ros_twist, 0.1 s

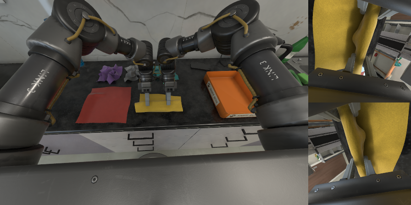R 442 -100 37, -64 0 -77, 77 -3 -64, 26. L 443 15 38, -63 0 -77, -77 1 63, 26. Base. Head -3 56. Camera 121 -4 518, 56 -3 -83, -5 -100 0

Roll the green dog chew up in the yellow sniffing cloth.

right_twist: {linear: {x: 0.009, y: -0.001, z: -0.022}, angular: {x: 0.00, y: 0.00, z: 0.00}}
right_gripper: {position: 0.024}
left_twist: {linear: {x: 0.008, y: -0.001, z: -0.018}, angular: {x: 0.00, y: 0.00, z: 0.00}}
left_gripper: {position: 0.023}
cmd_vel: {linear: {x: 0.000, y: 0.000}, angular: {z: 0.00}}
head: {pan: 0.00, tilt: 0.00}
